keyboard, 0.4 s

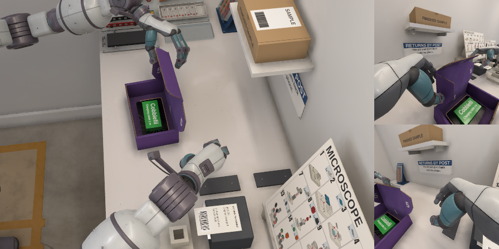R 34 1000 637, -15 76 63, 90 -16 41, 39, tips 21 28 153, 30 87 154, 5 88 154. L -56 994 970, 16 75 -65, -94 30 12, 47, tips 21 -20 153, 30 -90 153, 6 -84 154. Base. Camera 1132, 0 81 59, 100 0 0

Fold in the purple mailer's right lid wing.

R> x1 L> a49 r18 w42 i10 q8 j2 thumb 0 -8 1 index 0 4 1
